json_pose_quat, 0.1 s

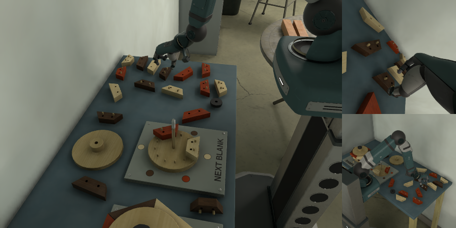R 531 -242 54, 8 -30 -95, 98 -17 14, 31, tips 15 15 125, 15 78 126, 7 44 74. Base. Camera 365 713 631, 11 -74 -66, -99 -14 -1
{"arm": {"position": [0.531, -0.242, 0.054], "rotation": [0.143, 0.761, 0.629, -0.063], "gripper": 0.031, "thumb": [0.015, 0.015, 0.125], "index": [0.015, 0.078, 0.126], "middle": [0.007, 0.044, 0.074]}, "base": [0.000, 0.000, 0.000]}

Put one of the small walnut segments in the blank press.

{"arm": {"position": [0.531, -0.242, 0.047], "thumb": [0.015, 0.016, 0.125]}}
